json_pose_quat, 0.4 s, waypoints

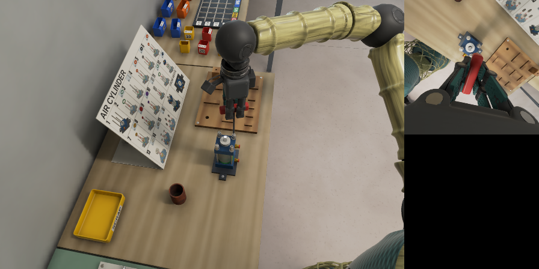R 634 -202 261, 0 0 -100, 62 -78 0, 16. Base. Camera 403 276 921, 33 -46 -83, -86 -51 -7
{"arm": {"position": [0.634, -0.202, 0.261], "rotation": [0.001, -0.944, -0.329, 0.001], "gripper": 0.016}, "base": [0.000, 0.000, 0.000]}

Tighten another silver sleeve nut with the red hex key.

{"arm": {"position": [0.634, -0.202, 0.254], "rotation": [0.001, -0.938, -0.347, 0.001], "gripper": 0.000}}
